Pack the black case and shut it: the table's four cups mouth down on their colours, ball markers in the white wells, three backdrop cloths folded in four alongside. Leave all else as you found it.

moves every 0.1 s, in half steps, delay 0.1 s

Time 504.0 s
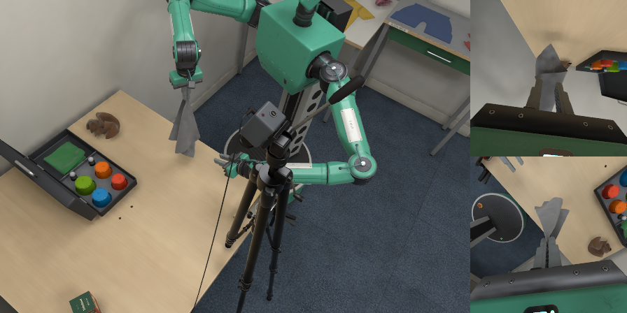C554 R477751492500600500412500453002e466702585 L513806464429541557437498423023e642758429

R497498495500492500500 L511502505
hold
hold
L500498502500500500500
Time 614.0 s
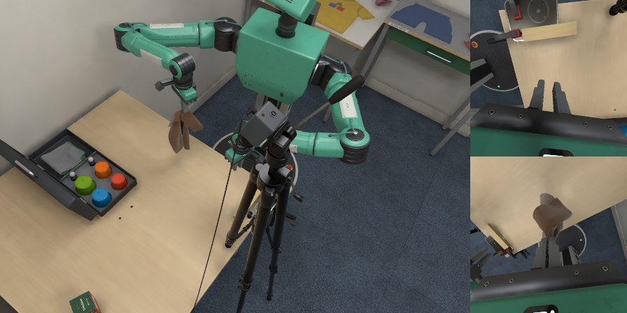C554 R477767491504600494443507582002e414738560 L531800449499600500423499436016e620722427

hold
hold
hold
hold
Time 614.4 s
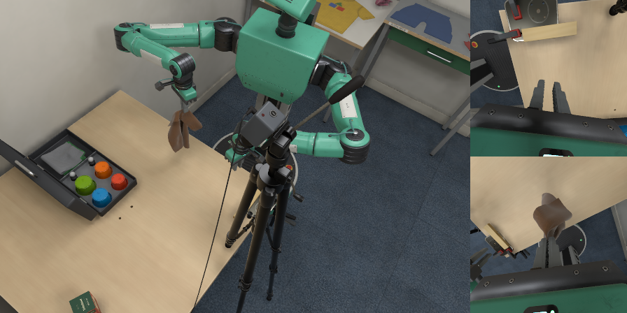C554 R477767491504600494443507582002e414738560 L531800449499600500423499436016e620722427

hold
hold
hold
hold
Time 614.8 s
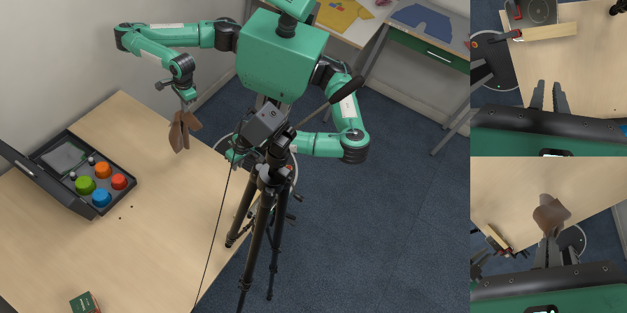C554 R477767491504600494443507582002e414738560 L531800449499600500423499436016e620722427

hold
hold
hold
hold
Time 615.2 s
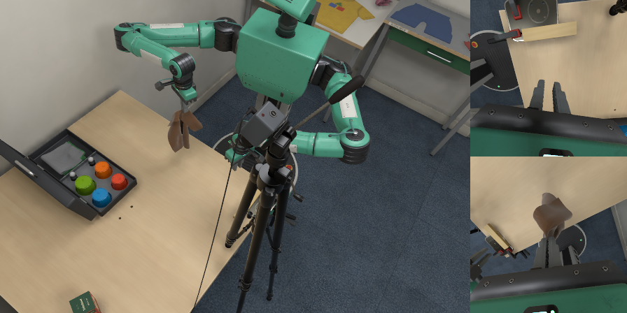C554 R477767491504600494443507582002e414738560 L531800449499600500423499436016e619722427

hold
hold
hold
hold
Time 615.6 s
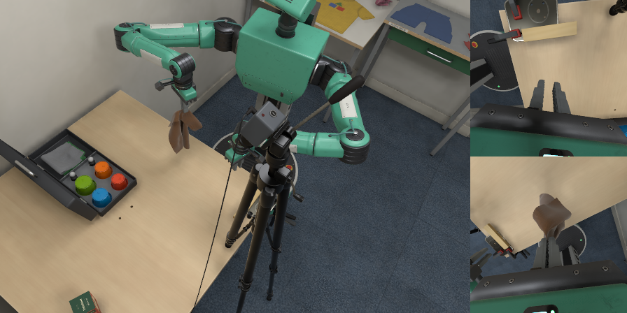C554 R477767491504600494443507582002e414738560 L531800449499600500423499436016e619722427

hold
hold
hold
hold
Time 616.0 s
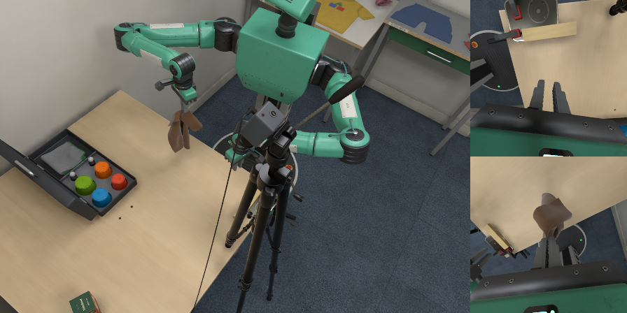C554 R477767491504600494443507582002e414738560 L531800449499600500423499436016e619722427

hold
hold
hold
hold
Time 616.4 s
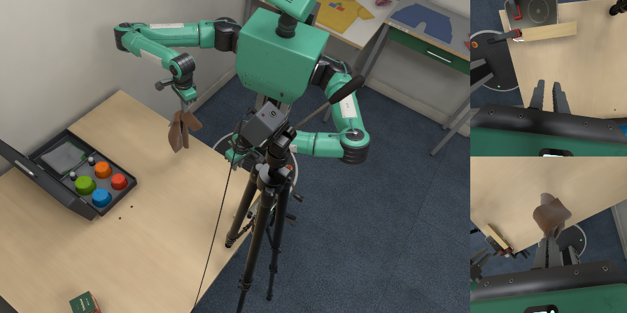C554 R477767491504600494443507582002e414738560 L531800449499600500423499436016e619722427

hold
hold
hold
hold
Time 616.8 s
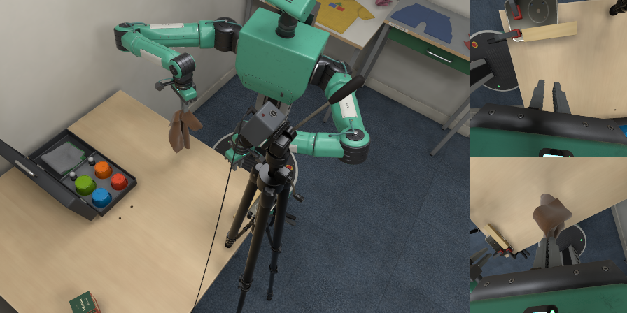C554 R477767491504600494443507582002e414738560 L531800449499600500423499436016e619722427

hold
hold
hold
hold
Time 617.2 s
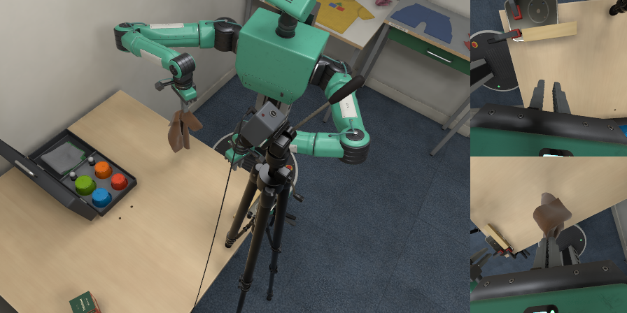C554 R477767491504600494443507582002e414738560 L531800449499600500423499436016e619722427

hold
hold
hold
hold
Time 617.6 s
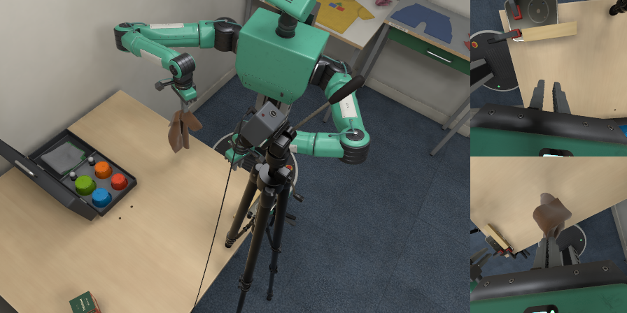C554 R477767491504600494443507582002e414738560 L531800449499600500423499436016e619722427

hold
R502498499
R503498497500498502500 L504498499 B500500499
R506498493 L507498498500498500500 B499500497
R506496491500498500500 L510498494 B498501495
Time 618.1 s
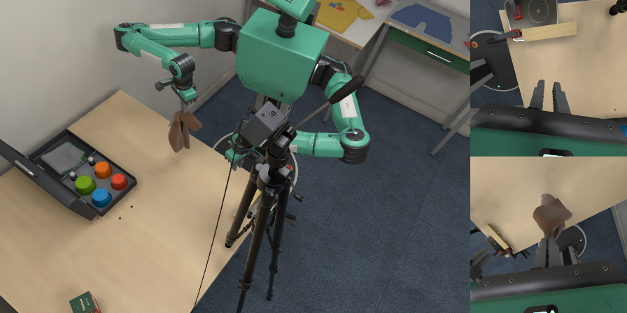C554 R476767491504600494442507581002e414738559 L531800449499600500423499436016e620722427

R507496487500496500500 L510498492500498500500 B497501493
R508498484 L513498489500496500500 B496501491
R509498480500496500500 L514498487500494500500 B495501490
R508498475500494500500 L516500485 B494501488
